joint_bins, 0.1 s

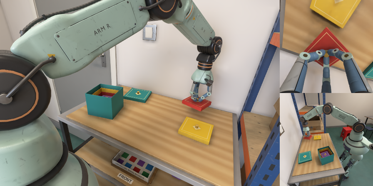R joints 34 52 60 4 62 -111, 528 -362 94, -1 0 -100, 25 97 0, 8, tips 0 -12 146, 10 6 146, -11 6 146. Torso joints 285. Base. Camera -174 -293 417, 86 28 -43, 32 -95 3

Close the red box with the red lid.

127 124 136 128 125 127 0 128 128 128 128 128 128 128 128 128 128 128 128 128
